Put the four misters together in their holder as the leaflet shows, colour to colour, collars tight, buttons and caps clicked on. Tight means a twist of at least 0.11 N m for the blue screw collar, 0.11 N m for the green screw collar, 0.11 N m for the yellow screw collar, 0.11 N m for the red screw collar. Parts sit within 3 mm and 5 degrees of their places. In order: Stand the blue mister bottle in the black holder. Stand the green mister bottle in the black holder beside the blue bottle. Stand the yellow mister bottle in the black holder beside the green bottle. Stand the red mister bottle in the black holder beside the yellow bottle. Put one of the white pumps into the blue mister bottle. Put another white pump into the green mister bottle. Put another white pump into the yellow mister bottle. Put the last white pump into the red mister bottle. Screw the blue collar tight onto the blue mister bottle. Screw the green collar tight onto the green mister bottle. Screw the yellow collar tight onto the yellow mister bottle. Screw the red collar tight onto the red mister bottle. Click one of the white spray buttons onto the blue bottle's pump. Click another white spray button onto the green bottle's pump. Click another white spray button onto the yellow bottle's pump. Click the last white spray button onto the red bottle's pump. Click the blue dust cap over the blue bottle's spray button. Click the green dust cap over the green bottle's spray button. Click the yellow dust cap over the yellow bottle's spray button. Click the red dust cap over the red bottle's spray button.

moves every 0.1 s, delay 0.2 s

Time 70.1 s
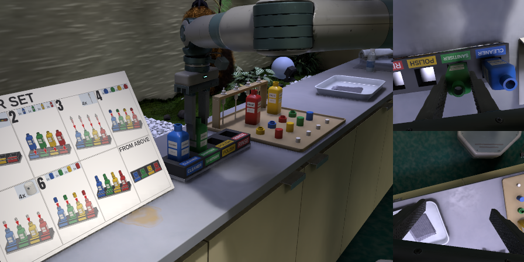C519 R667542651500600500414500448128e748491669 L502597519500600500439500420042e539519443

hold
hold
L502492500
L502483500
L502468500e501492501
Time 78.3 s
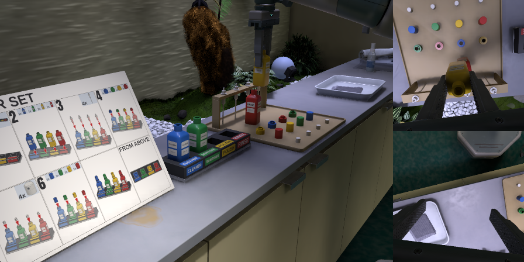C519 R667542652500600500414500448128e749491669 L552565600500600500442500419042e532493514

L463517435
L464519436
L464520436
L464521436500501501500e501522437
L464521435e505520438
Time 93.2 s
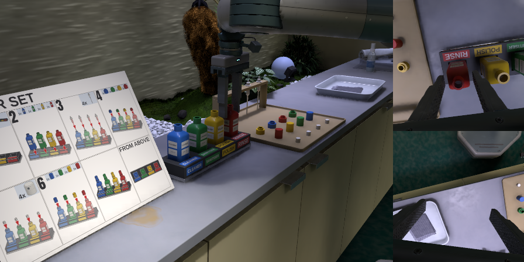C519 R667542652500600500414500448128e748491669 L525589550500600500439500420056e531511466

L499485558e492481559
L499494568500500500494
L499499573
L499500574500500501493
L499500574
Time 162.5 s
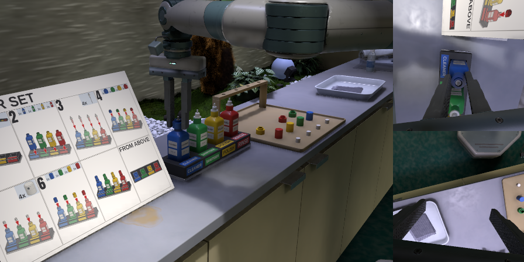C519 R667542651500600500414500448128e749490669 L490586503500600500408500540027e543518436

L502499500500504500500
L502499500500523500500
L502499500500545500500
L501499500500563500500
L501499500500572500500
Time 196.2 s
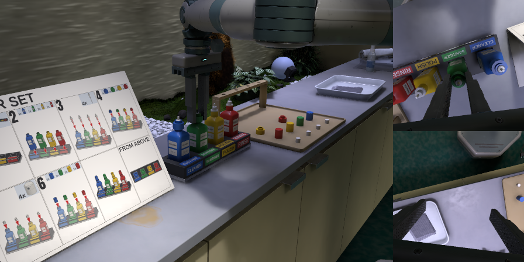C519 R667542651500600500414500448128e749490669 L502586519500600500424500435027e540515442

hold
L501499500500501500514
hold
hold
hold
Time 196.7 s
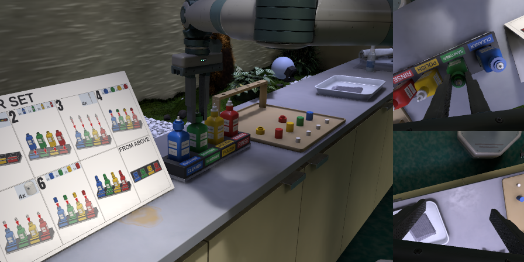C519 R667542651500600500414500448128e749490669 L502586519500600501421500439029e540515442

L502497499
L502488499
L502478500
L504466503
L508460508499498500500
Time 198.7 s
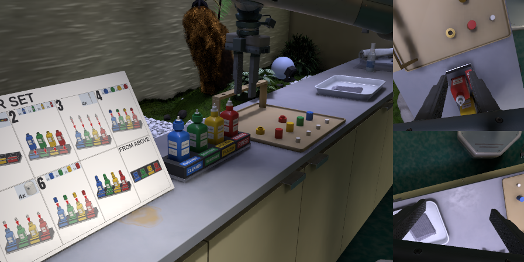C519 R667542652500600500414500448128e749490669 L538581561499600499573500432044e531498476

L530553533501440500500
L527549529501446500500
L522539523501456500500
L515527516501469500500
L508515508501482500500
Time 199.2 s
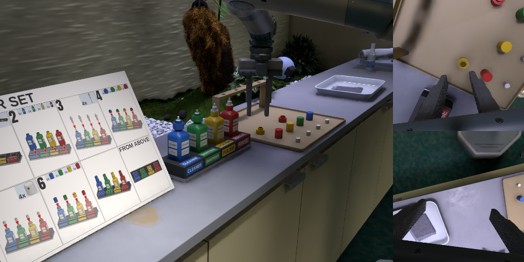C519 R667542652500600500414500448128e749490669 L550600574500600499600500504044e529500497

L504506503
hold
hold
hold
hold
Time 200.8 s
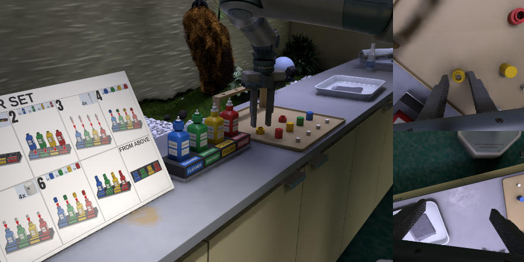C519 R667542652500600500414500448128e749490669 L553610577500600500597500525039e528507504

L501506499
hold
hold
L500499499500500500461
hold
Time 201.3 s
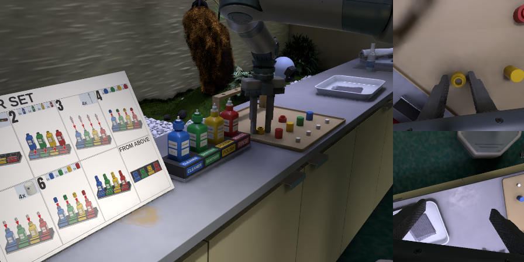C519 R667542652500600500414500448128e749490669 L553614577500600500597500525039e528508505

hold
hold
L501497499
L501488499
L500476499501499500500
L496462495501491500500
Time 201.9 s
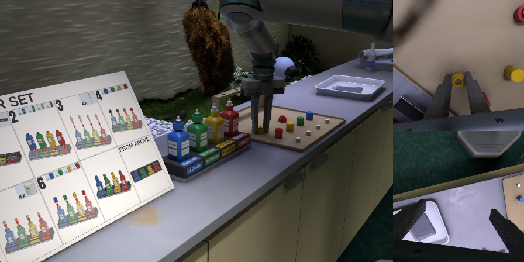C519 R667542652500600500414500448128e749490669 L553614577500600500597500525027e528508505

L492453490500481500500
L485450482499464500500e502477469
L479451475499449500500e503478462
L475452470499438500500e504481458
L472453467499433500500e505485455
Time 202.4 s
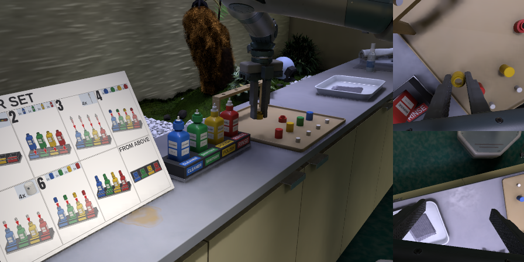C519 R667542652500600500414500448128e749490669 L550599574500600501588500547027e529502498

L471454466499432500500e505494454
L470456466500431500500e506499455
L469460464499431500500
L467463462499431500500
L465468459499431499500
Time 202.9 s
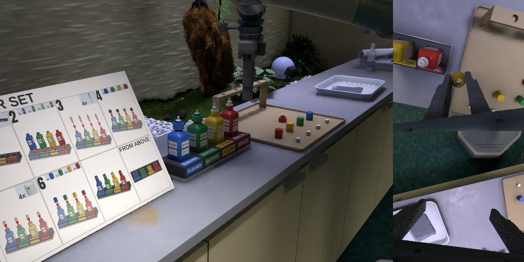C519 R667542652500600500414500448128e749490669 L538581561500600501517499599027e530497479

L463471458499431500500
L462474457499431500500e510504462
L463476457499432500500
L467479461499439500500
L472482467499449500500
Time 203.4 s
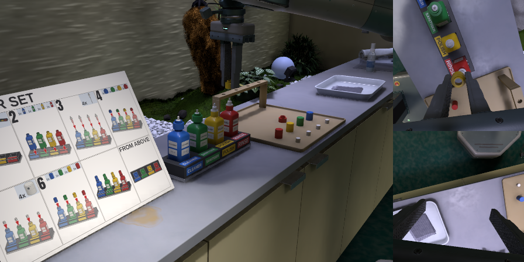C519 R667542651500600500414500448128e749490669 L522568544500600501424500565027e535499459

L480487477499465501500
L488491486499480501500
L494495492
L498497497500497500500
hold
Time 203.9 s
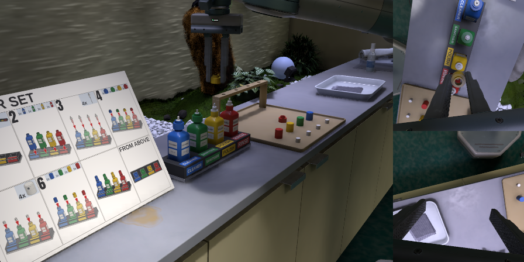C519 R667542651500600500414500448128e749490669 L514563535500600500403500523027e537502453

L501499499
hold
hold
hold
hold
L502499500
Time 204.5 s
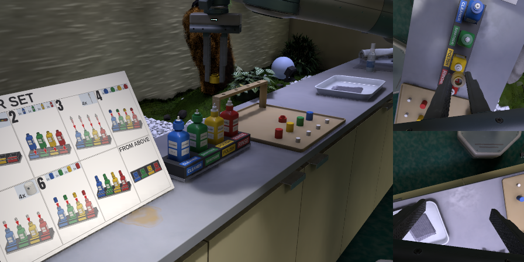C519 R667542651500600500414500448128e749490669 L513563534500600500402500521027e537502452

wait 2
L502508500500496500500
L502518500500492500500
L502530500500491500500
L501536500500493500500
L501536500
L501532500
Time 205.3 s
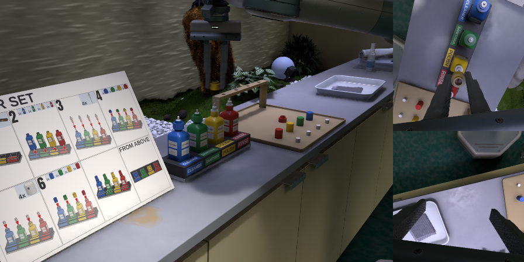C519 R667542651500600500414500448128e749490669 L514571535500600500401500514027e536504452

L501523500501499501500
L501515500
L501510499
L501507499
L501507499
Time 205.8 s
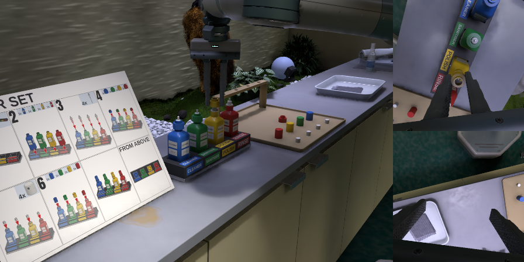C519 R667542651500600500414500448128e749490669 L514580535500600500401500512027e536507452

L501507500
L502505500
hold
hold
hold
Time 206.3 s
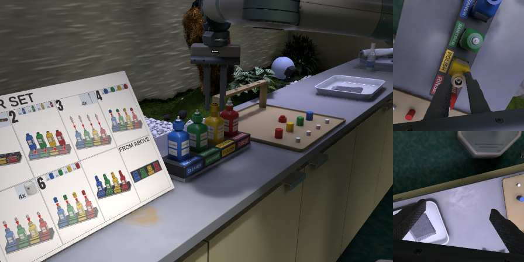C519 R667542651500600500414500448128e749490669 L514583535500600500401500512027e536508452

L501500500
L501502500500504500500
L501502500500522500500
L501501500500544500500
L501501499500562500500
L501501499500571500500
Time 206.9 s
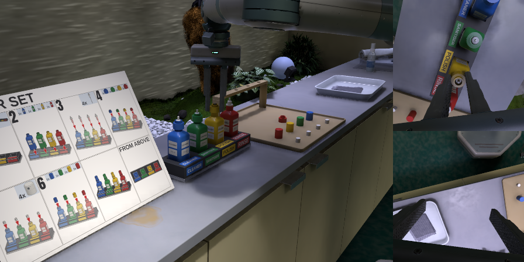C519 R667542651500600500414500448128e749490669 L514584535500600500403500523027e536508452

L501501499500574500500e499500502
L501501499500575501500
L501501499500575501500
L501501499500576501500
L501501499500576500500e500499500
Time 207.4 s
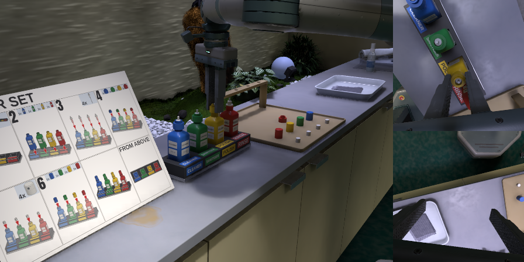C519 R667542651500600500414500448128e749490669 L514584535500600500453500588027e536509452

L501501499500576500500
L501501500501575500500
L501501500501575500500
L501501500501575500500e500499500
L501501500501576500500
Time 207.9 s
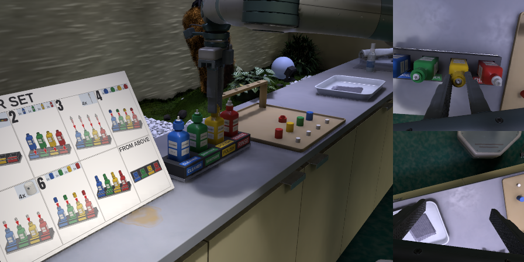C519 R667542652500600500414500448128e749490669 L514584535500600500550500586027e535509452

L501501500501576500500
L501501500501576500500
L501501500501576500500
L501501500501576500500e500499500
L501501500501575500500
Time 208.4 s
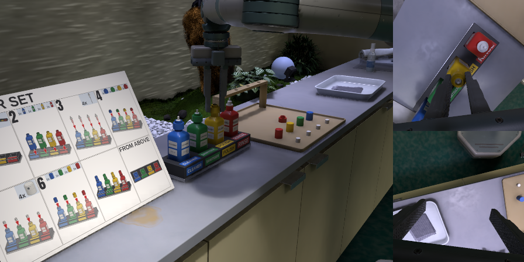C519 R667542651500600500414500448128e749490669 L514584534500600500600500492027e535510452

L501501500501575500500
L501501500500575500500
L501501500500576501500
L501501500501576501500e500500500
L501501500501576500500
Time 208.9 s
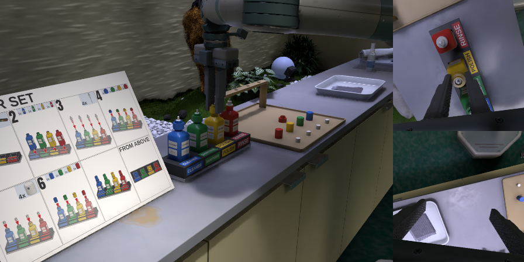C519 R667542651500600500414500448128e749490669 L514584535500600500555500416027e535510452

L501501500501576500500
L501501500501576500500
L501501500501575500500
L501501500501572500500e500500500
L501501500501553500500
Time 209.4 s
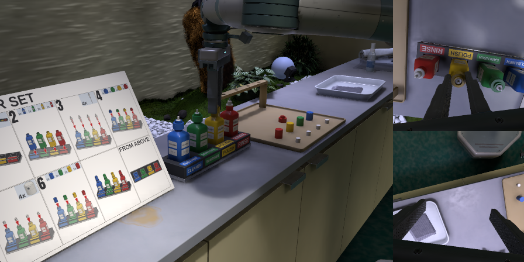C519 R667542651500600500414500448128e749490669 L514584535500600500457500410027e535510452

hold
hold
hold
hold
hold
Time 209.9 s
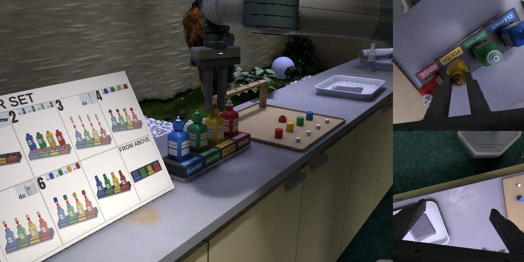C519 R667542652500600500414500448128e749490669 L514584535500600500411500455027e535510452

L501501500500501500510
hold
hold
hold
L502498499501496500500
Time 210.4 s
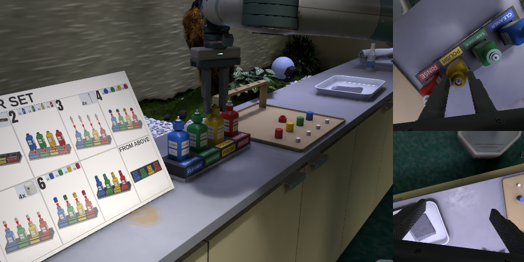C519 R667542652500600500414500448128e749490669 L514585535500600500410500456037e535510453

L502498499501477500500
L501498500500454500500
L501499500500437500500
L501499500500429500500e499498503
L501499500500426500500
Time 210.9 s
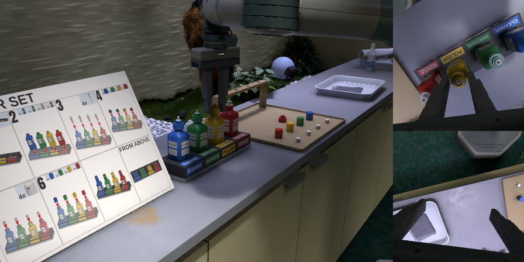C519 R667542651500600500414500448128e749490669 L514585535500600500426500433037e535511452

L501499499500424500500
L501499499500424500500e499498503
L501499499500424500500
L501499500500424500500
L502499500500424500500e499498503
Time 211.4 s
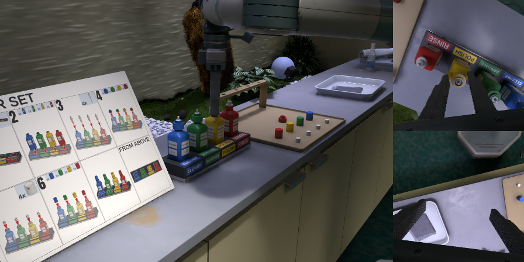C519 R667542651500600500414500448128e749490669 L514585535500600500507500400037e535511452

L502499500500424500500
L501498500501424500500
L501498500501424500500e500498501
L501499499501424500500
L501499499500424500500
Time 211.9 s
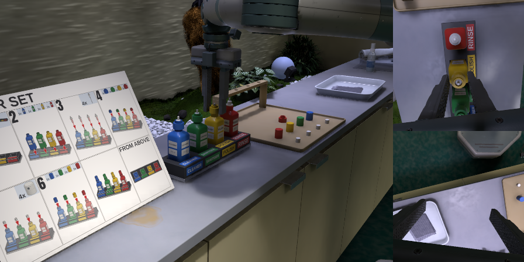C519 R667542651500600500414500448128e749490669 L514585535500600500589500455037e535510452

L501499500500424500500e499498503
L501499500500424499500
L501499500500424500500
L501499499500424500500e500496501
L501499499500424500500
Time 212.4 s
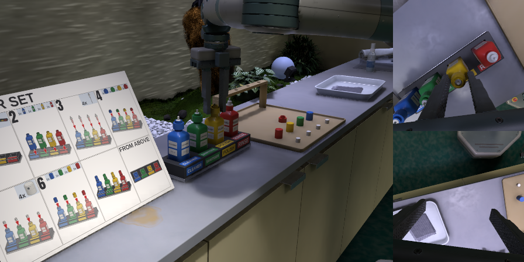C519 R667542652500600500414500448128e749490669 L514585535500600500578500562037e535510452

L501498500500424500500
L501498500500424500500
L501499500500424500500e499498503
L501499500500424500500
L501499500500424500500
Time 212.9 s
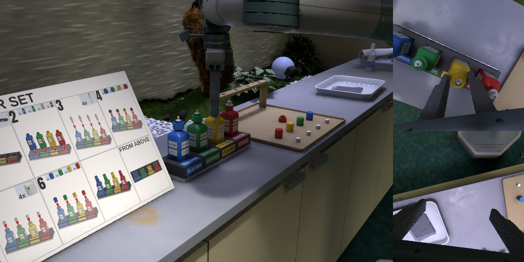C519 R667542651500600500414500448128e749490669 L514585535500600500497500600037e536510452

L502499500500424499500e499498503
L501499499500424499500
L501498499500428500500
L501499499500447500500
hold
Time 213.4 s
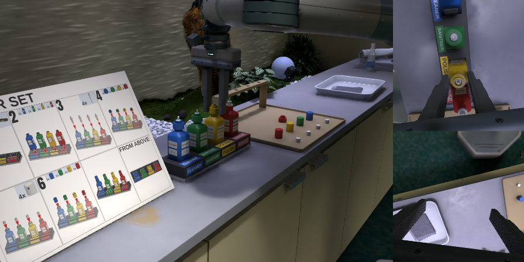C519 R667542651500600500414500448128e749490669 L514585535500600500413500549037e536509452

hold
L501498500500496500463
hold
hold
hold
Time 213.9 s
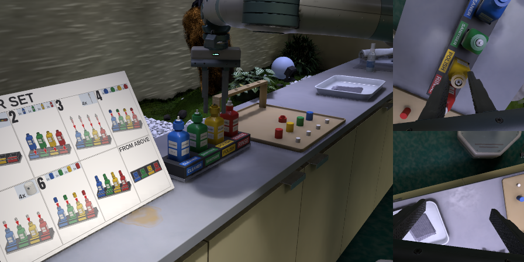C519 R667542651500600500414500448128e749490669 L514585535500600500400500504032e536510452

L501499500500504500500
L501499500500523500500e499495504
L501499500500545500500
L502499500500563500500
L502499500500572500500
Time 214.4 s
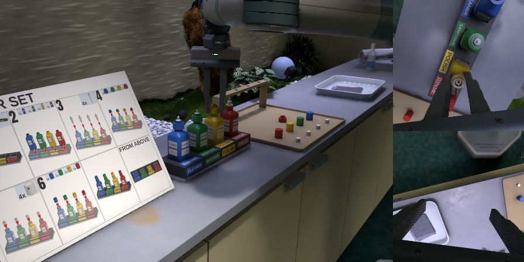C519 R667542651500600500414500448128e749490669 L513585535500600500401500516027e536509452

L502499500500575500500
L501499500501576500500e500499500
L501499500501576500500
L501499500501576500500
L502499500501576501500
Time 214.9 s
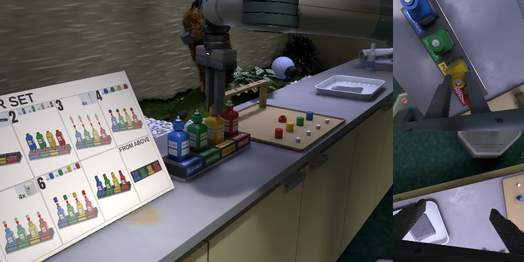C519 R667542651500600500414500448128e749490669 L514585535500600500457500590027e535509453

L502499500501576501500e500500500
L501499500501576500500
L501499500500576500500
L501499500500576500500
L501499500500576500500e499499503
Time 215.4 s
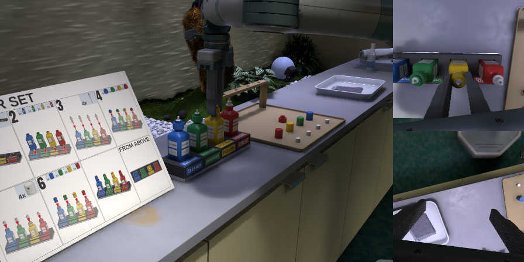C519 R667542651500600500414500448128e749490669 L514585535500600500555500583027e535509452

L502499500501576500500
L502499500501576500500
L502499500501576500500
L501499500500576500500e499500502
L501499500500576500500
